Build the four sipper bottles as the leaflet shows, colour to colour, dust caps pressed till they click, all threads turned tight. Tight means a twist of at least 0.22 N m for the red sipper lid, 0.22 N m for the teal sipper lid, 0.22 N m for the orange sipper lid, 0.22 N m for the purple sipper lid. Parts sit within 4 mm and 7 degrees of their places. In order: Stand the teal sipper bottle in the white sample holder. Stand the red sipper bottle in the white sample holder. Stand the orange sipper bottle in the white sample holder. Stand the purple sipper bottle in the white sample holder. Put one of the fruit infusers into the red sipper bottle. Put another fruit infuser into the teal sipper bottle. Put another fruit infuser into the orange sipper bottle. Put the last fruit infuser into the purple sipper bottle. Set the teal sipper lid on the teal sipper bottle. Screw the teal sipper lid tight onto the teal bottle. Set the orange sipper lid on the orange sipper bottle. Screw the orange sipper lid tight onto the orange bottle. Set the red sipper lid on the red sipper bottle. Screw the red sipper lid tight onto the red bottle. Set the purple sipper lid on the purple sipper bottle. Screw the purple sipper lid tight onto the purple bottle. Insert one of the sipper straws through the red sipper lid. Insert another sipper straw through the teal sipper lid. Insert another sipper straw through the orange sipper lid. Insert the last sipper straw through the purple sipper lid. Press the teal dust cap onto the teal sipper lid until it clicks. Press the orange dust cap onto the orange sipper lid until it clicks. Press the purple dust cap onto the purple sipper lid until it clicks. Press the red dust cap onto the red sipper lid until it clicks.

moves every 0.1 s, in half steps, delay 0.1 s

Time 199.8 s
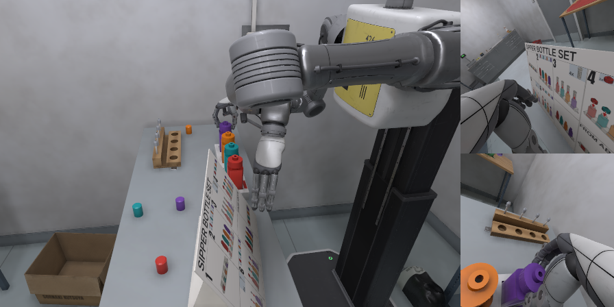C531 R497637540500600501408500538049t513518634i526582635m508582636r489547560e595617568 L522622408500600500521500598104t509510633i525388635m506387635r489387631e516531363

R502498500498408500500t499495500r500499506
R504498499498398500500m499504499r500499506
R504496497498396500500i499502500r500499506
R502494498496396501500r500498505
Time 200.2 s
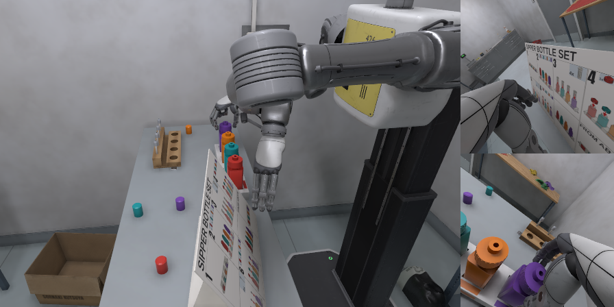C531 R498637540501600502404501471060t512512634i526589635m507589635r489545566e597595592 L522622408500600500521500598104t509510633i525388635m506387635r489387631e516531363

R502494498496396499500r500498504e430348585
R500494500496396499500e411370556
R500494502496396499500
R500492500496398501500e409464497
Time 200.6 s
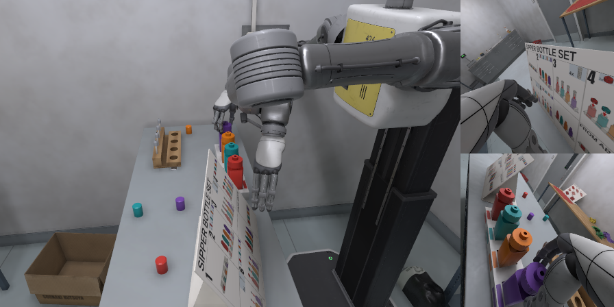C531 R497637540500600502454502411061t512512634i525589635m507589635r489543571e579568604 L522622408500600500521500598104t509510633i525388635m506387635r489387631e516531362

R502492498498398498500e412504479
R503494495498394498500
R501494496498398498500t500502500i500498500m500499500
R499494496500418498500t501505500i500495500m500495500
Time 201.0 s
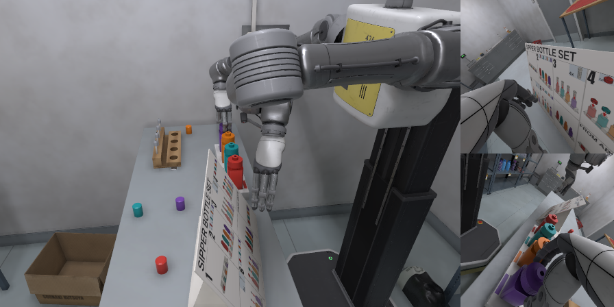C531 R498637540499600500529501404061t512512634i525589635m507589635r489543571e562570599 L522622408500600500521500598104t509510633i525388635m506387635r489387631e516531363

R502496498502440498500t501505500
R504496497502466498500t501505500i500495500m500495500
Rt501504500i500495500m500495500
Rt501504500i500495500m500495500
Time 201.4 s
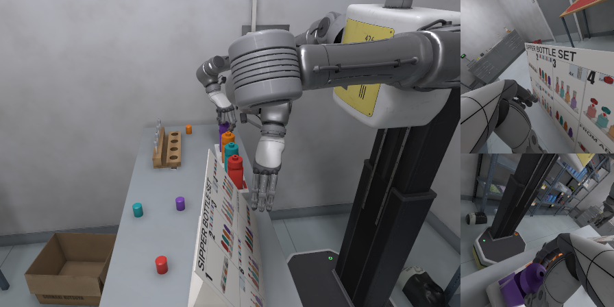C531 R497637540500600500562500422050t513517634i525584635m507583635r489543571e555571596 L522622408500600500521500598104t509510633i525388635m506387635r489387631e516531363

Rt501504500i500495500m500495500
Rt500501500i501500500m501500500
Rt500506499i500498499m500498499r500500499
Rt501513498i500495499m500495498r500500497
R502498498t501516497i499492499m499492498
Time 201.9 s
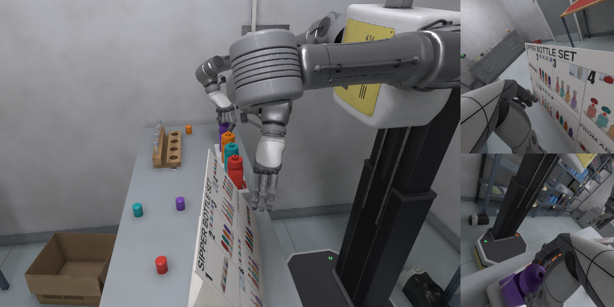C531 R497637540500600500562500422046t513519634i526581635m507581635r489543570e555571596 L522622408500600500521500598104t509510633i525388635m506387635r489387631e516531362

Rt501515498r500500497
R504498497t501515498i499491499m500492499r500500497
Rt501515497m500492498r500500497
Rt501516497r500500497
R502498498500512500500t501516497r500501497
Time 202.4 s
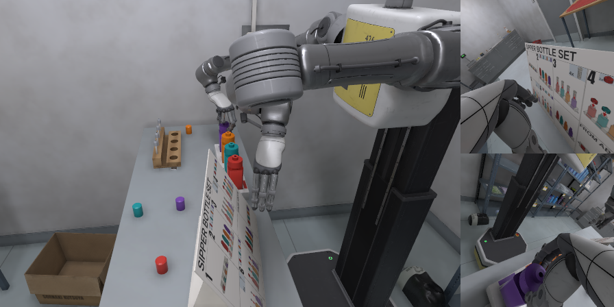C531 R497637540500600500562500422044t514520634i526580635m507580635r489543565e555571596 L522622408500600500521500598104t509510633i525388635m506387635r489387631e516531363

R502498498500532500500t501516497r500501497
R504498499500558500500t501516497r500501497
R504498499500584502500t501516497r500501498
R504500499500600502500t501516497
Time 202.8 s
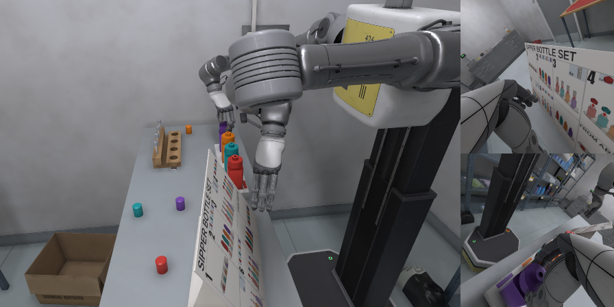C531 R497637540501600501534501406044t514520634i526580635m507580635r489544562e564569600 L522622408500600500521500598104t509510633i525388635m506387635r489387631e516531363

R504500501500604502500t501516497r500502499
R502500502500604502500t501516497
R502500500500604502500t501516497e584522508
R504500497499604504500t501516497e591576485
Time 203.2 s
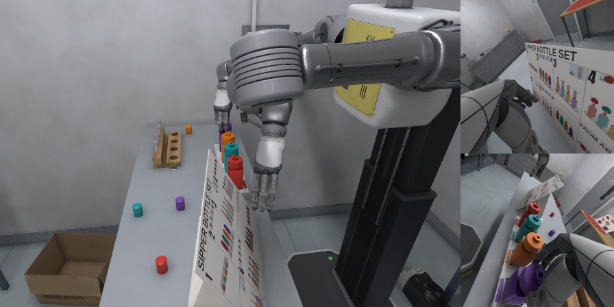C531 R497637540502600501457502410044t514520634i526580635m507580635r489546560e582568605 L522622408500600500521500598104t509510633i525388635m506387635r489387631e516531362

R505500495501602504500t501516497e588624455
R504500497503604504500t501516497
R502500498503606504500t501516497
R502500498502606502500t501516497
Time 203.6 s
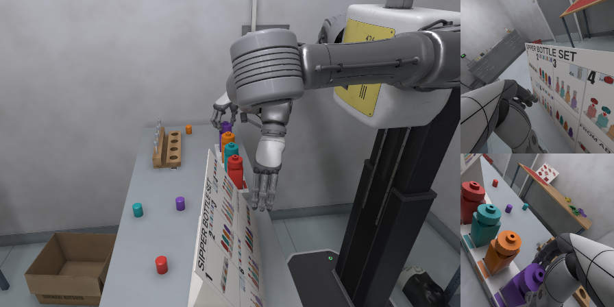C531 R497637540501600499406500465044t514520634i526580635m507580635r489547560e597596591 L522622408500600500521500598104t509510633i525388635m506387635r489387631e516531362

R502500498502606500500t501516497
R504500497504594499500t501508499i499496499m500496499
R503498495504572499500t500499500i500499500m500499500
R503498495504544499500i500501500m500501500
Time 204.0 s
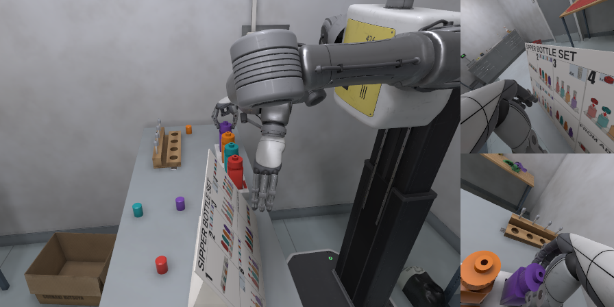C531 R497637540500600499407500537045t513519634i526580635m507580635r489547560e594617569 L522622408500600500521500598104t509510633i525388635m506387635r489387631e516531363

hold
R502498500502492500500t500500499i500501500m500501500
R502498500502468500500t500499500i500501500m500501500
R502498500502444500500t499495500i500506500m500505500
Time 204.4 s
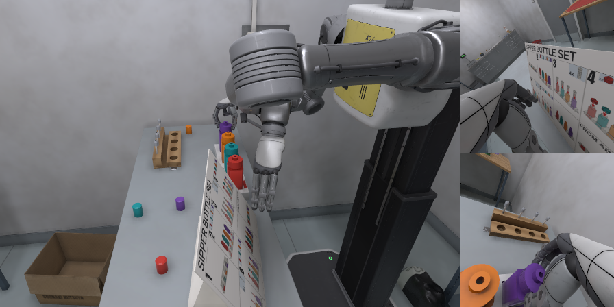C531 R497637539500600500409500542048t513517633i526582636m507582635r489547560e594616570 L522622408500600500521500598104t509510633i525388635m506387635r489387631e516531363

R502498500500418500500t499494500i500510500m500507500r500498505
R504498499498400498500t499496500i500507500r500497507
R504496499498396500500i500503500r500497507
R502496498496396501500i500499500r500499506
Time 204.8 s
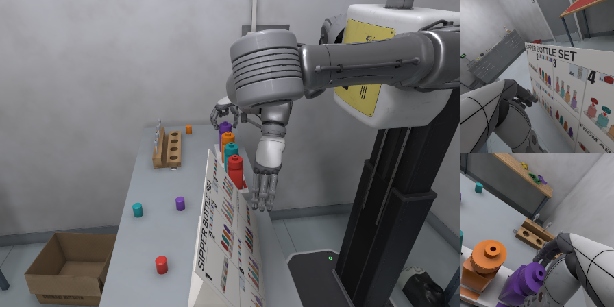C531 R497637540501600502402501480061t512512634i526590636m507588635r489544566e596595592 L522622408500600500521500598104t509510633i525388635m506387635r489387631e516531363

R502496498496396501500
R502496500496396501500r500500503e412348562
R500496502498398498500e403386531
R500494502498398498500
